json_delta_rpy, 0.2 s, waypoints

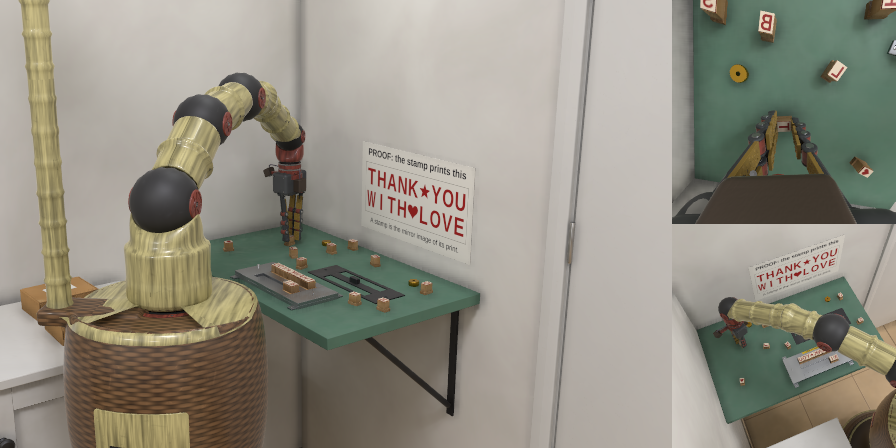R 829 -131 34, 0 0 -100, -83 55 0, 21. Camera -1448 -416 723, 96 7 -28, 7 -100 1

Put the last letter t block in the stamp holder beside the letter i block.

{"arm": {"position": {"x": -5.2, "y": -0.9, "z": 30.5}, "rotation": {"roll": 0.0, "pitch": 0.1, "yaw": 2.2}, "grip": 0.08}}
